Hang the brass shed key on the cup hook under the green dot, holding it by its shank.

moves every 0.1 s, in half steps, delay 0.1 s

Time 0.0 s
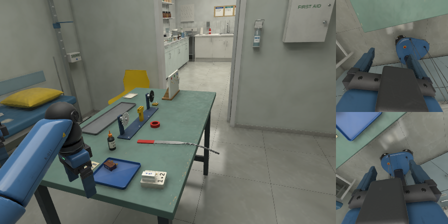C524 R429613366500600500576500435094e418572289 L339612405500600501576501435094e331579329

hold
B502499500
B506497500
B512494500
B518490500
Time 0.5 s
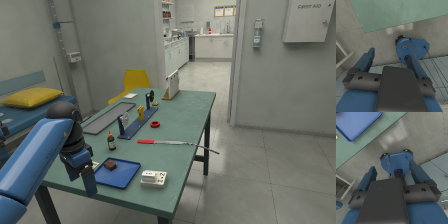C524 R431612367500600500576500435094e420572290 L341612406500600501576500435094e334579330

B523487500
B528485500
B532484500
B534482500
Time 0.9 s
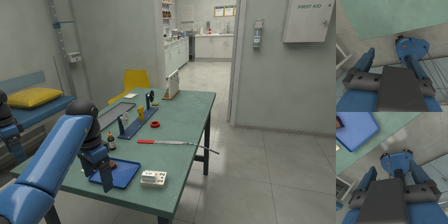C524 R444613372500600500576500435094e433572295 L354612411500600501576501435094e346579335

B535482500
B535481500
B535482500
B533482500
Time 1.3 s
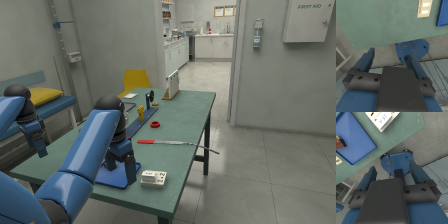C524 R460613379500600500576500435094e449572302 L370612418500600501576500435094e363579342

B531484500
B527486500
B523488500
B517490500
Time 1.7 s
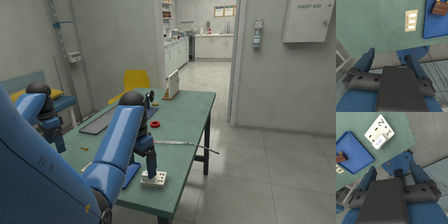C524 R474613384500600500576500435094e462572307 L384612423500600501576501435094e375579347

B511494500
B505497500
hold
hold
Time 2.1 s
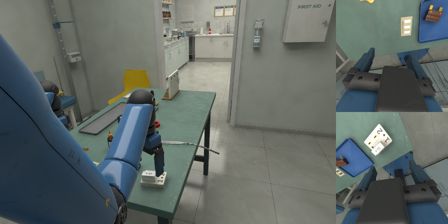C524 R477613385500600500576500435094e465572308 L387612424500600501576501435094e379579348

hold
hold
hold
hold
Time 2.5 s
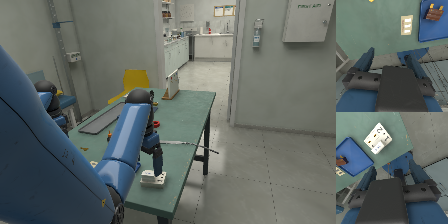C524 R476613385500600500576500435094e465572308 L386612424500600501576500435094e379579348

hold
hold
L497502514500486500460
L496506533500468500460
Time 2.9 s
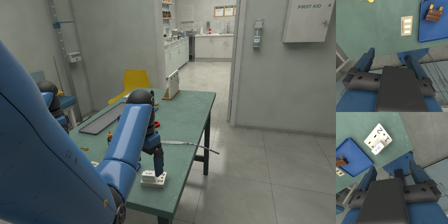C524 R476613385500600500576500435094e465572308 L386613425500600501579500438094e379579349

L495512557500444500460
L492520580500422500500
L489526591500410500460
L489532591500408500460
